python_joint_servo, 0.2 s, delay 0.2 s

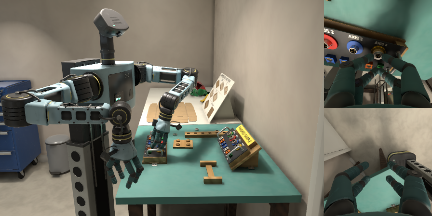R joints 104 93 -108 122 87 -86 -145, 364 -390 112, 0 0 -100, -99 11 0, 38, tips 18 -27 131, 19 27 131, -19 26 131, -19 -26 131. L joints 85 29 -102 120 -86 68 37, 283 0 61, -25 -20 -95, 62 -78 0, 15, tips 18 15 129, 19 -16 130, -19 -5 131, -19 5 130. Torso joints 721. Base. Camera 819 -1060 561, -41 87 -26, 91 42 -3
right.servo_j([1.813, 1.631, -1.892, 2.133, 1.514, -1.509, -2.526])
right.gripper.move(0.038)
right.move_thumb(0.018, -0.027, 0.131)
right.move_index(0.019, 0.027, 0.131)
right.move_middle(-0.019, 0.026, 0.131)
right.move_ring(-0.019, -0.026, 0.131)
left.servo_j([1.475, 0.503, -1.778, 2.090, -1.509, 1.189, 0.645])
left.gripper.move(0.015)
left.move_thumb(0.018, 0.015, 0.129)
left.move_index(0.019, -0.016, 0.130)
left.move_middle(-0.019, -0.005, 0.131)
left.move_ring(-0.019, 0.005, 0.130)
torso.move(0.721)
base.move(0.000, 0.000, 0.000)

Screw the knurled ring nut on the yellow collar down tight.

right.servo_j([1.812, 1.626, -1.892, 2.128, 1.516, -1.509, -2.526])
right.move_index(0.019, 0.028, 0.131)
right.move_middle(-0.019, 0.027, 0.131)
left.servo_j([1.473, 0.397, -1.771, 1.973, -1.417, 1.351, 0.082])
left.gripper.move(0.000)
left.move_thumb(0.018, -0.005, 0.120)
left.move_index(0.019, 0.018, 0.111)
left.move_middle(-0.019, 0.030, 0.105)
left.move_ring(-0.019, -0.029, 0.105)
